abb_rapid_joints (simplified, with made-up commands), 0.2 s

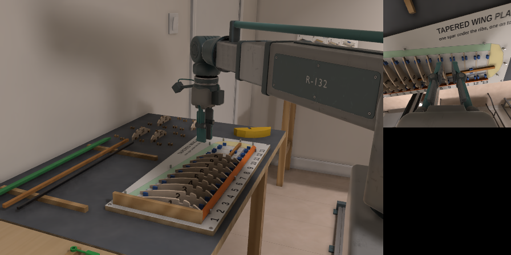R joints 43 90 87 85 0 -91 -32, 514 -426 76, 0 1 -100, -18 -98 -1, 20. Torso joints 659. Camera 171 502 397, 36 -89 -29, -92 -39 2
MoveAbsJ [42.7,90.4,86.7,85.2,0.4,-90.9,-32.5], v10, fine, tool0;
g_MoveTo 20.0;
Set_torso [659.3];

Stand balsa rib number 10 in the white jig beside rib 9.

MoveAbsJ [41.6,90.4,107.1,105.6,0.5,-90.9,-18.6], v500, fine, tool0;
